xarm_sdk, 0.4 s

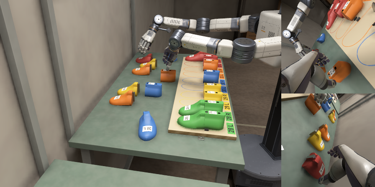R 750 -415 70, 29 -17 -94, 49 87 -1, 86, tips 15 -4 124, 21 97 126, 4 97 126, -12 97 122, -27 96 107. L 671 -71 75, 32 -10 -94, 35 94 2, 64, tips 15 -7 124, 21 -86 126, 4 -86 125, -13 -86 121, -27 -89 109. Base. Camera 1012 1251 585, -12 -88 -45, -99 14 -2
right.set_servo_cartesian([749.5, -414.9, 70.5, -179.7, 19.7, 150.5])
right.set_gripper_position(760)
right.move_thumb(14.9, -3.8, 124.4)
right.move_index(20.6, 96.9, 125.9)
right.move_middle(4.3, 97.1, 125.5)
right.move_ring(-12.2, 97.1, 121.5)
right.move_little(-27.3, 96.0, 106.6)
left.set_servo_cartesian([671.3, -70.8, 74.5, 178.9, 19.8, 159.0])
left.set_gripper_position(569)
left.move_thumb(14.7, -6.9, 124.1)
left.move_index(21.1, -86.2, 125.6)
left.move_middle(3.9, -86.2, 125.4)
left.move_ring(-12.5, -86.4, 121.4)
left.move_little(-27.4, -88.6, 108.9)
base.move(0.0, 0.0, 0.0)

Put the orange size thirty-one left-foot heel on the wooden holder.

right.set_servo_cartesian([749.1, -415.6, 66.2, -179.8, 20.0, 150.0])
right.set_gripper_position(759)
right.move_thumb(15.2, -4.4, 124.4)
right.move_middle(4.4, 97.0, 125.5)
right.move_ring(-12.2, 97.3, 121.5)
right.move_little(-27.7, 97.8, 105.7)
left.set_servo_cartesian([670.6, -70.6, 70.8, 178.7, 20.1, 159.1])
left.set_gripper_position(571)
left.move_thumb(14.6, -7.1, 124.1)
left.move_index(21.1, -86.4, 125.6)
left.move_middle(4.0, -86.8, 125.2)
left.move_ring(-12.5, -86.6, 121.4)
left.move_little(-27.3, -88.7, 108.9)
base.move(0.1, 0.0, 0.0)
